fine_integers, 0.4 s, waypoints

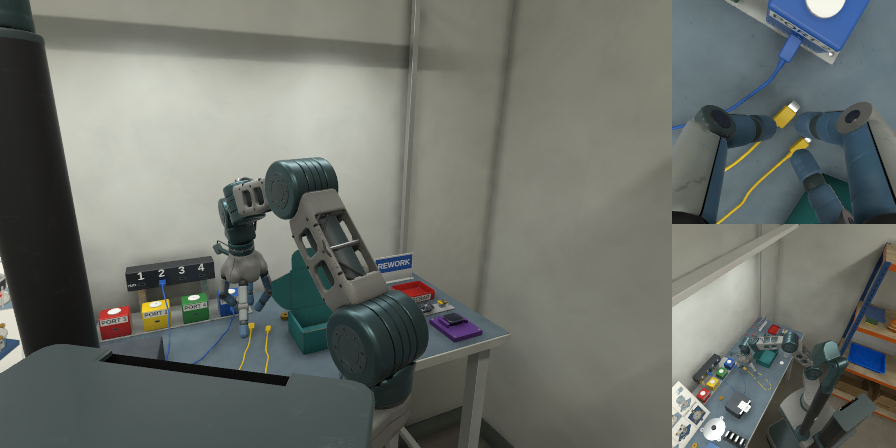R 536 263 70, 15 2 -99, 31 -95 3, 26, tips 0 -22 158, 26 0 158, 0 23 157, -127 0 135. Base. Camera -305 -121 543, 94 18 -27, 19 -98 0
53604,26266,7010,30865,4938,2319,2587,0,-2236,15752,2634,0,15760,0,2251,15720,-12716,0,13501,0,0,0

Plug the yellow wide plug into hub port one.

53553,26016,4654,30742,5125,2034,2592,0,-2275,15753,2602,0,15748,0,2321,15721,-12916,0,13301,3,0,-1
